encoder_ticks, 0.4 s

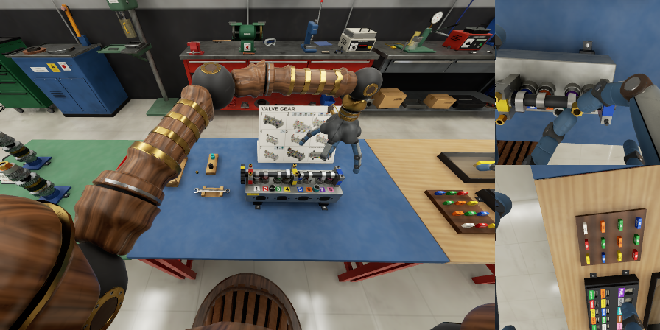R joints 93 107 -95 83 107 -87 31, 500 -796 257, 0 0 -100, 74 -67 0, 195, tips 0 -110 179, 145 0 158, 0 110 179, -146 0 158. L joints -3 101 -95 77 102 -87 -133, 640 -226 210, 0 1 -100, 84 -54 0, 8, tips 0 14 162, 116 0 177, 0 -14 161, -115 0 177. Torso joints 267. Base. Head 10 48. Camera 113 8 689, 65 12 -75, 18 -98 0
3108,3263,970,2992,3266,1055,2398,195,0,-110,179,145,0,158,0,110,179,-146,0,158,2011,3198,962,2920,3206,1054,532,8,0,14,162,116,0,177,0,-14,161,-115,0,177,267,0,0,2048,2163,2596

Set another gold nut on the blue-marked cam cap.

3108,3265,971,2994,3268,1054,2399,195,0,-110,179,145,0,158,0,109,179,-146,0,158,1931,3174,954,2846,3187,1060,507,0,0,10,159,116,0,177,0,-9,158,-115,0,177,265,0,0,2048,2162,2596
